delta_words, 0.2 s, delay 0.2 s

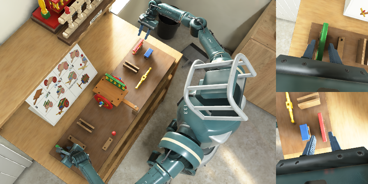R 127 1411 995, -27 86 -43, -84 0 54, 38. L -275 1455 279, -48 82 31, 55 1 84, 38. Base. Camera 1547, 6 92 40, 100 -7 0

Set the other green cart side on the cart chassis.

R right 0 L near 1 close 38 B500500500
